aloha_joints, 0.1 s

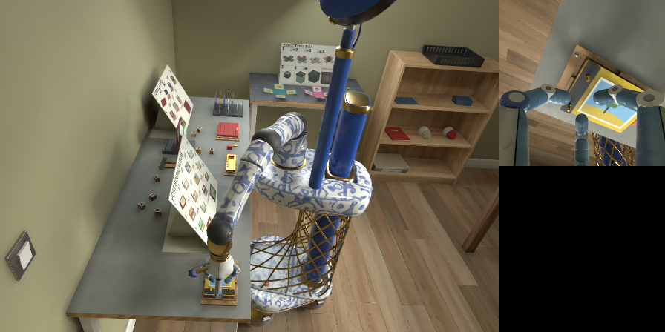R joints -76 67 -3 55 5 58 153, 218 593 53, -2 -1 -100, 16 -99 0, 34, tips 0 -25 133, 22 13 132, -21 12 133. Torso joints 593. Base. Camera 67 1292 1060, 10 -80 -59, -98 -17 7
[-1.328, 1.177, -0.056, 0.968, 0.081, 1.009, 2.676, 0.24, 0.000, -0.025, 0.133, 0.022, 0.013, 0.132, -0.021, 0.012, 0.133, 0.593, 0.000, 0.000, 0.000]

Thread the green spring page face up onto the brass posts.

[-1.328, 1.159, -0.057, 0.973, 0.081, 1.024, 2.675, 0.24, 0.000, -0.026, 0.133, 0.022, 0.013, 0.132, -0.022, 0.012, 0.133, 0.593, 0.000, 0.000, 0.000]
